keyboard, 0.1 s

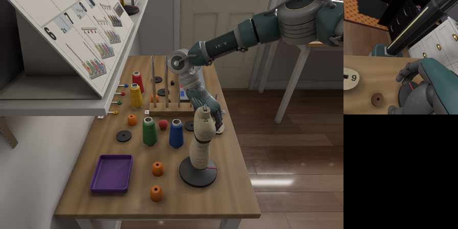R 110 491 549, -3 100 -3, 76 0 -65, 47, tips 15 16 124, 24 78 125, 7 78 125, -10 40 66, -21 39 59. Base. Camera 591, 0 63 77, 100 1 0

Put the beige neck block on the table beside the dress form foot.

> r23 s1 q1
